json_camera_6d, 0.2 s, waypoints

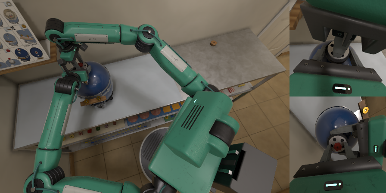R -351 -175 729, 1 41 91, -5 91 -41, 40. L -351 -159 757, -6 -57 82, 100 -6 3, 73. Base. Camera 940, -1 -41 -91
{"right": {"position": [-0.351, -0.175, 0.729], "rotation": [0.999, 0.040, -0.026, -0.047, 0.910, -0.412], "gripper": 0.040}, "left": {"position": [-0.351, -0.159, 0.757], "rotation": [-0.034, -0.819, -0.572, 0.998, -0.060, 0.026], "gripper": 0.073}, "base": [0.000, 0.000, 0.000]}

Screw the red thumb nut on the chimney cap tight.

{"right": {"position": [-0.352, -0.175, 0.729], "rotation": [0.908, -0.385, 0.166, 0.420, 0.825, -0.379], "gripper": 0.040}, "left": {"position": [-0.351, -0.159, 0.756], "rotation": [-0.033, -0.819, -0.573, 0.998, -0.060, 0.027], "gripper": 0.063}, "base": [0.000, 0.000, 0.000]}
